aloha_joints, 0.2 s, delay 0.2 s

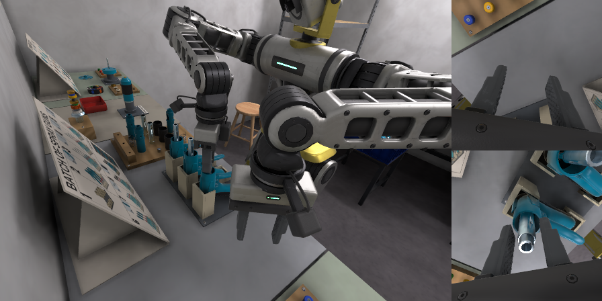R joints 105 2 -105 84 -74 77 -56, 415 61 159, 0 0 -100, -71 -70 0, 31. L joints 111 54 -112 95 -78 84 -92, 469 290 184, 0 0 -100, 76 -65 0, 48. Torso joints 416. Base. Camera 672 426 497, -54 -63 -56, -80 60 8
[1.937, 0.939, -1.955, 1.654, -1.362, 1.472, -1.612, 0.43, 1.826, 0.032, -1.839, 1.469, -1.285, 1.344, -0.981, 0.28, 0.416, 0.000, 0.000, 0.000]

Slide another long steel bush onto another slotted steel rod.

[1.937, 0.940, -1.955, 1.655, -1.362, 1.472, -1.612, 0.43, 1.870, 0.039, -1.797, 1.461, -1.247, 1.397, -0.991, 0.28, 0.416, 0.000, 0.000, 0.000]
